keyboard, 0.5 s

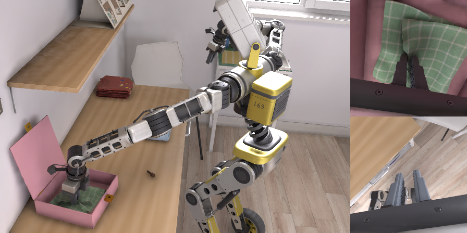R 230 751 1802, -25 95 17, 58 0 81, 18. L -307 977 964, -12 99 3, 26 0 97, 8. Base. Camera 1002, 3 53 85, 100 -6 0

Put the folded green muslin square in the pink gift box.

L> r20 s6 j2 x1
